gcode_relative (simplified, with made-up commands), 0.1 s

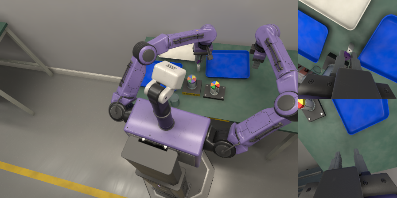R 520 -285 192, 0 1 -100, 100 -3 0, 34. L 526 5 102, -10 18 -98, 41 -89 -20, 18. Base. Camera -252 -227 1257, 35 31 -88, 37 -91 -17

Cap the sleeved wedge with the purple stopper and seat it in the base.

T2 G91 G1 X0.5 Y0.2 Z-1.2 A0.0 B0.0 C0.0 S9.0
